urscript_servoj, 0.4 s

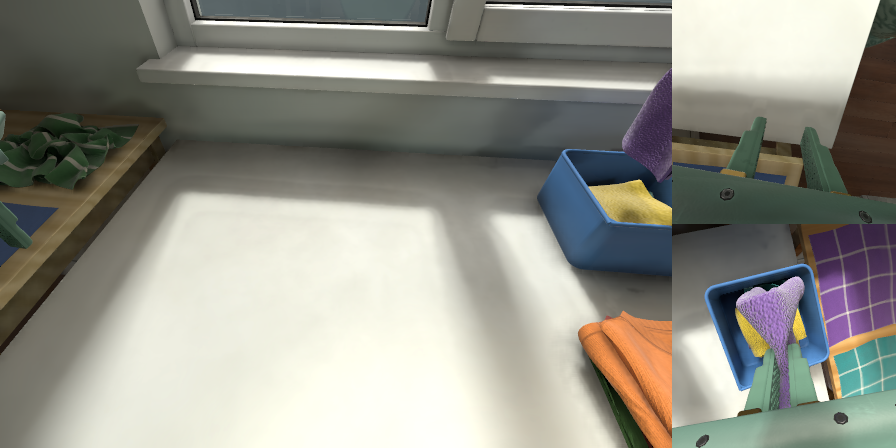R joints 135 29 -125 37 -110 109 -33, 699 -441 280, 15 -26 -96, -4 -97 26, 10. L joints 137 81 -96 129 158 -134 5, 390 354 216, -1 0 -100, -100 7 1, 36. Torso joints 169. Base. Head 6 46. Camera 228 8 461, 69 7 -72, 10 -99 0
servoj([2.3630, 0.5080, -2.1904, 0.6441, -1.9130, 1.9049, -0.5743]) # right
rq_move(231) # right
servoj([2.3946, 1.4224, -1.6814, 2.2487, 2.7647, -2.3357, 0.0874]) # left
rq_move(172) # left
set_torso([0.169])
set_base([0.000, 0.000, 0.0000])
set_head([0.1010, 0.8005])

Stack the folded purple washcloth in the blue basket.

servoj([2.3373, 0.5188, -2.2025, 0.5668, -1.9189, 1.8819, -0.6444]) # right
rq_move(243) # right
set_head([0.1030, 0.7995])
